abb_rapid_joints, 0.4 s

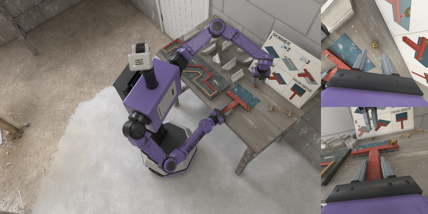R joints 40 13 98 93 -13 14 48, 421 231 868, 36 92 -17, 93 -36 0, 37. L joints 132 61 29 85 88 82 98, 520 466 928, 0 0 -100, 93 38 1, 43. Torso joints 744. Base. Camera 577 -523 2266, -35 36 -87, 86 49 -14
T_ROB_R: MoveAbsJ [39.9,12.8,97.6,93.2,-12.6,13.6,47.9], vmax, fine, tool0;
T_ROB_R: g_MoveTo 37.5;
T_ROB_L: MoveAbsJ [132.0,61.1,28.6,85.4,88.2,82.5,98.5], vmax, fine, tool0;
T_ROB_L: g_MoveTo 43.0;
Set_torso [743.6];
Set_base [0.0,0.0,0.0];

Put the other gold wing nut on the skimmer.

T_ROB_R: MoveAbsJ [39.9,12.8,97.7,93.2,-12.5,13.5,48.0], vmax, fine, tool0;
T_ROB_R: g_MoveTo 0.0;
T_ROB_L: MoveAbsJ [131.7,61.6,28.4,84.1,88.2,82.5,102.9], vmax, fine, tool0;
